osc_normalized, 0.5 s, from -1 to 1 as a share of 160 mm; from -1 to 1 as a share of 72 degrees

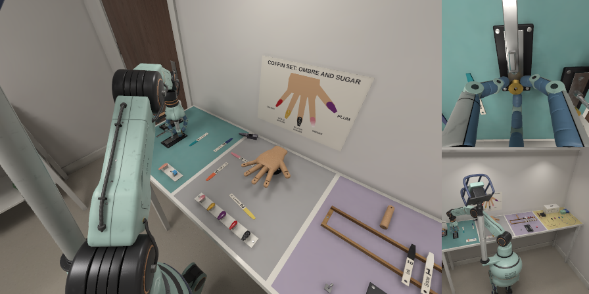R 415 463 879, 0 -1 -100, 53 85 -1, 26, tips 0 -21 146, 19 7 145, -17 14 146. Base. Camera 22 -243 1449, 51 55 -66, 69 -72 -6

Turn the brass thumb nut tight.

[0.000, 0.000, 0.000, 0.000, 0.000, 0.000, 0.92, 0.000, 0.057, -0.033, -0.079, -0.051, -0.039, 0.075, -0.042, -0.043, 0.000, 0.000, 0.000]
